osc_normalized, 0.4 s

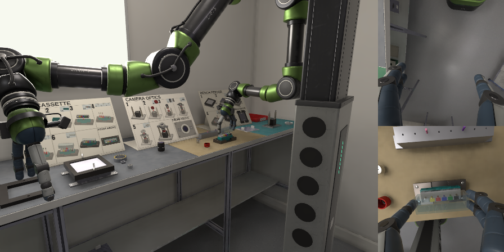R 422 -253 72, 10 -6 -99, -15 -99 4, 92, tips 0 -54 145, 12 55 146, -12 55 147. L 253 740 165, 0 0 -100, -100 0 0, 126, tips 0 75 145, 12 -74 147, -12 -74 147. Base. Camera -284 863 379, 65 -73 -21, -75 -66 -1

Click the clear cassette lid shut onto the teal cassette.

[0.007, -0.001, -0.019, 0.006, -0.010, -0.014, -0.22, 0.000, 0.000, 0.000, 0.000, 0.000, 0.000, 0.000, 0.000, 0.000, 0.000, 0.000, 0.000, 0.000, 0.000, 0.000, -1.00, 0.000, 0.000, 0.000, 0.000, 0.000, 0.000, 0.000, 0.000, 0.000, 0.000, 0.000, 0.000]
